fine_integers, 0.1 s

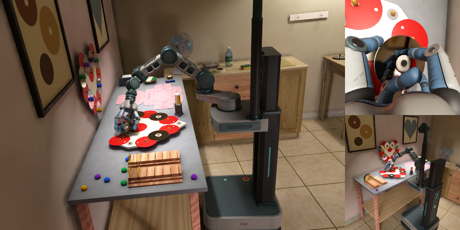R 670 179 60, 16 60 -78, 91 -39 -12, 113, tips 0 -63 158, 28 0 158, 0 69 158, 23 0 98. Base. Camera 240 1659 793, 9 -91 -41, -99 -6 -9
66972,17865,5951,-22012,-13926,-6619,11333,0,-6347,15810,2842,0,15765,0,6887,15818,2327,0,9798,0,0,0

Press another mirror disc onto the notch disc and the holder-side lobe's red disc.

67099,17529,5469,-22124,-13629,-6474,9871,0,-5885,15775,2846,0,15771,0,6258,15897,2315,0,9798,2,2,5
